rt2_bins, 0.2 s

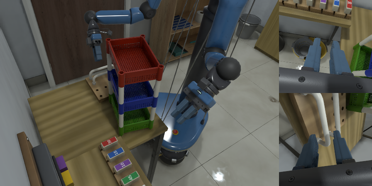R 522 -147 853, 12 71 -69, -8 70 71, 31. L 442 461 1014, 76 7 -64, 9 -100 0, 21. Base. Camera 790 786 1582, -35 -60 -72, -89 45 6

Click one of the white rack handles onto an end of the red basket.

0 127 124 124 127 130 127 170 128 128 128 128 128 128 197 128 128 128
